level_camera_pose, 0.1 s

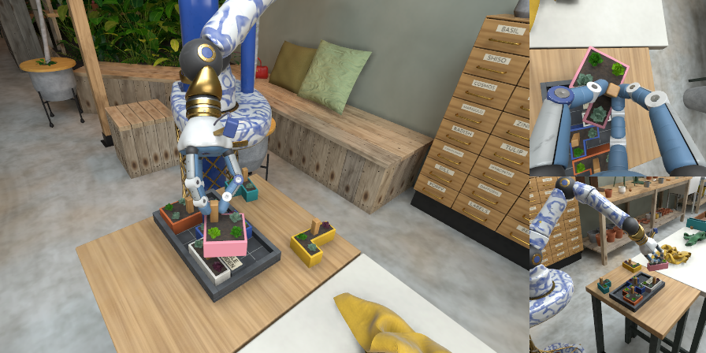R -77 333 387, 10 78 -62, -99 3 -12, 6, tips 0 -21 146, 6 2 146, -4 3 146. Base. Camera 522, 3 57 82, 100 -5 0
R481583347510578438401503488006t500500500i500500500m500500500 B500500500

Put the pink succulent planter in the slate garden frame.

R484583352526578443407505464018t500523488i473486477m527484476
